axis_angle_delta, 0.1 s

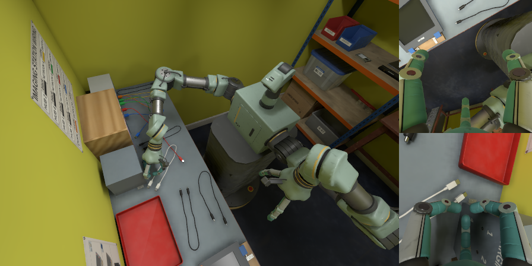R 610 -30 868, 40 39 -83, 90 -34 28, 18, tips 0 -17 132, 15 9 133, -15 9 133. L 270 335 1125, 0 0 -100, 0 -100 0, 142, tips 0 82 147, 71 -41 147, -71 -41 147. Base. Camera 630 328 1714, -34 -45 -82, -86 49 9

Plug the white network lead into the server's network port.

right position: 0.0 0.0 -0.4; rotation: 0.16 -0.98 -0.09 0.2; gripper: 1.8; thumb: 0.0 0.0 0.0; index: 0.0 0.1 0.0; middle: 0.0 0.0 0.0
left position: 0.0 0.0 0.0; rotation: 0.98 -0.02 0.18 0.1
